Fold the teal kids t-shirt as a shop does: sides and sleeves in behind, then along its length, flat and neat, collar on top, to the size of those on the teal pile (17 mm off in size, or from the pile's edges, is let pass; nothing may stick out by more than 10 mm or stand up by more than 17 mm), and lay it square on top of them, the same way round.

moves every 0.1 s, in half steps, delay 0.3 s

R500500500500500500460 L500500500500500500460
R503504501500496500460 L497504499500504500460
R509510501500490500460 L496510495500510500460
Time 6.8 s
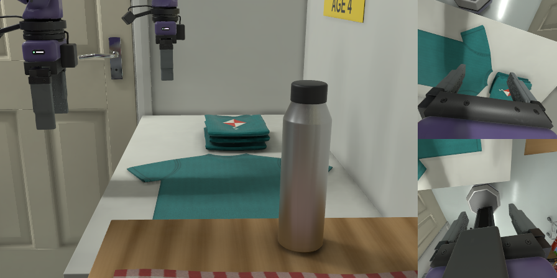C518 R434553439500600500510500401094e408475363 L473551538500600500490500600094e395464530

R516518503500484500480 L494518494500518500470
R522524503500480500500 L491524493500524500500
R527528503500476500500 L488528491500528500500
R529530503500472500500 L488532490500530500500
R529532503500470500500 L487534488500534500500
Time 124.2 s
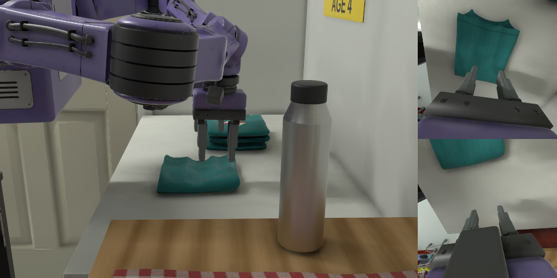C518 R503578460496600499599504511045e484519379 L497578509497600500599503511044e465503584

R527500473499448498500e489514487 L449500433500448500500e524476449
R524500477499448498500 L451500428499448498500e526474442
R519500482500448500500 L452500426500448500500e528474435
R515500484502450499500 L456500424502450499500e527474429
R510500486502450499500 L457500422500450500500e525478423
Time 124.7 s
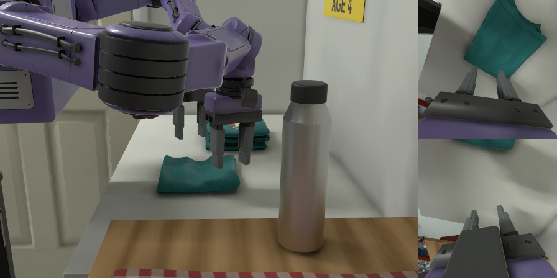C518 R509578453497600498589503545045e481521376 L487578497498600499589502545044e469498576

R506500487501450497500 L459500421500450500500e522476418
R501500491501450497500 L461498421499450498500e517474417
R497500492499452498500 L463498420499452498500e514476414
R491500493500454500500 L467500420502452499500e511478411
R489500493500454500500 L470500422500452500500e506482411
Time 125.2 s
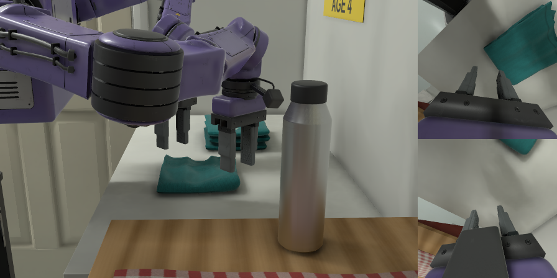C518 R512578450498600498568502573045e480523374 L479578482498600499568502573044e474492562

R483500493502454499500 L474500422500454500500e502484412
R480500492502454499500 L476498421500454500500e497484416
R476498494502456499500 L477498425500456500500e496490417
R472500493502456499500 L480500426500456500500e496500425
R469500492502456499500 L483500430499458498500e494502430
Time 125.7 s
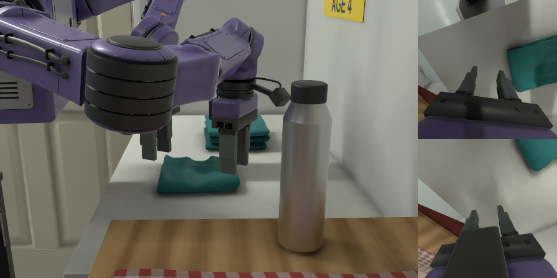C518 R510578449499600498541502591045e478525373 L473578466499600500541501591044e476488544

R467500491500458500500 L485500433499458498500e491500433
R465500491500458500500 L485500435500458500500e487498434
R466500489500462500500 L487498441500462500500e487498439
R474500492500472500500 L491500457500472500500
hold
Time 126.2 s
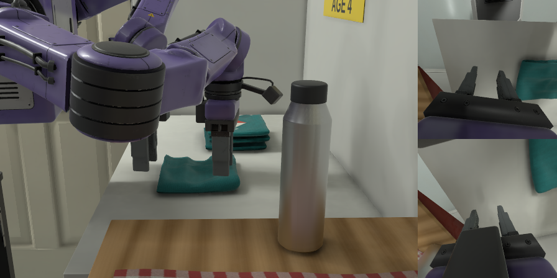C518 R505578447500600500515500599045e475526369 L469578453500600500515500599044e475487529

hold
hold
hold
hold
B500500505
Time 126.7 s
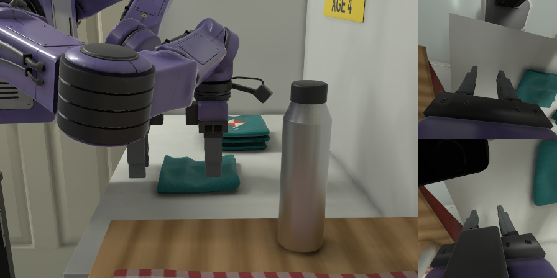C518 R501578446501600500497500600045e473526367 L467578445500600501497499600044e473487520

B500500518
B500500538
L501500504 B500500555
R500500506 B500500564
B500500564
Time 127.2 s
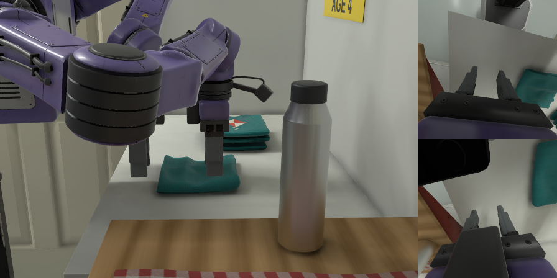C518 R501578449500600500494500600045e475526368 L468578447500600500494500600044e472487522

B500500556
B500500541
B500500521
R501498496
B500500500
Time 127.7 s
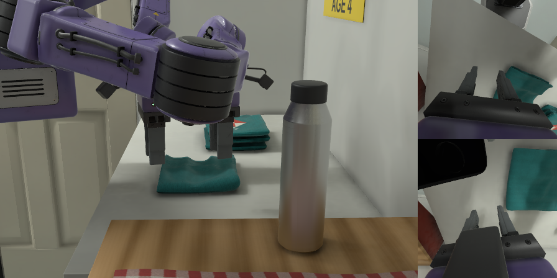C518 R505578471500600499474501597045e495527386 L473578463500600500474500597044e462487536

B500500502
B500500505
B500500507
B500500509
B500500510
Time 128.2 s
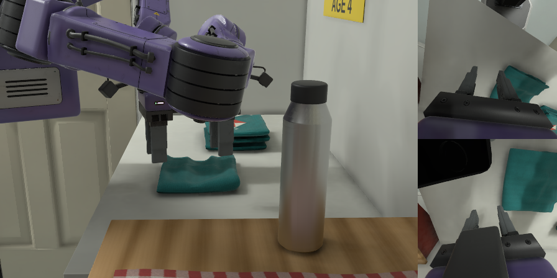C518 R505578474501600500472500596045e499526390 L473578464500600500471500596044e459487539

B500500511
B500500512
B500500514
B500500515
B500500516
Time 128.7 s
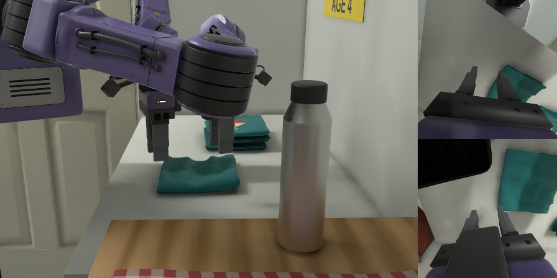C518 R505578477501600500469501595045e501526393 L474578466500600500469500595044e457487540

B500500517
B500500518
B500500518
B500500519
B500500519
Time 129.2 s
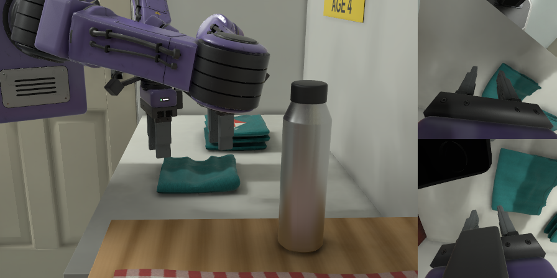C518 R505578483501600500463501593045e505526399 L474578471500600500463500593044e454487543

B500500519
B500500519
B500500519
B500500519
B500500518
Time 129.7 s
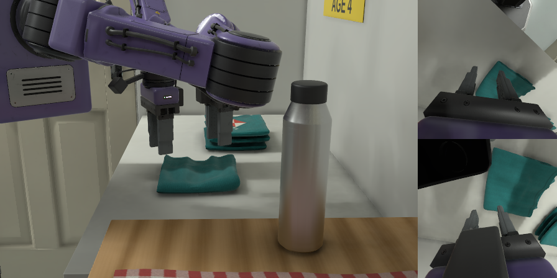C518 R504578490501600500457501590045e510526406 L474578476500600500457500590044e449487547

B500500518
B500500517
B500500516
B500500515
B500500514
